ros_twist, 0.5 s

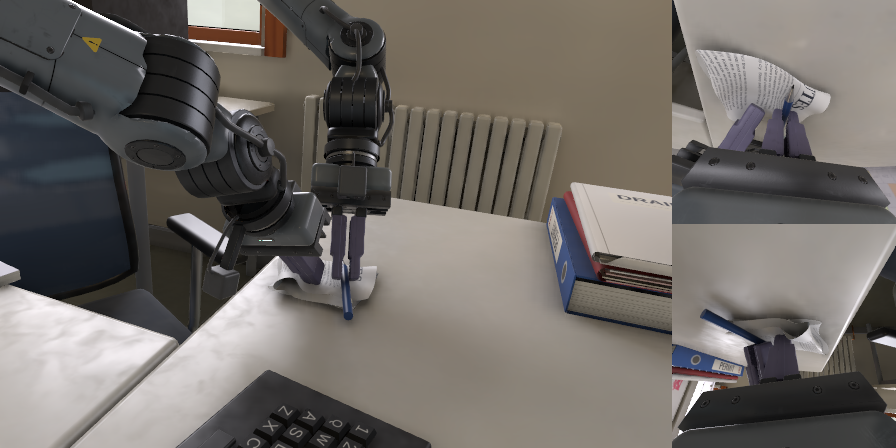R 494 -27 21, 30 57 -76, -95 20 -22, 0. L 533 -21 25, 10 -53 -84, 98 18 0, 9. Base. Camera 599 -557 291, -14 92 -36, 98 18 7

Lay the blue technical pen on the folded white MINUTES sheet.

right_twist: {linear: {x: -0.005, y: -0.043, z: 0.033}, angular: {x: -0.05, y: -0.02, z: -0.02}}
right_gripper: {position: 0.000}
left_twist: {linear: {x: 0.000, y: 0.000, z: 0.000}, angular: {x: 0.00, y: 0.00, z: 0.00}}
left_gripper: {position: 0.006}
cmd_vel: {linear: {x: 0.000, y: 0.000}, angular: {z: 0.000}}
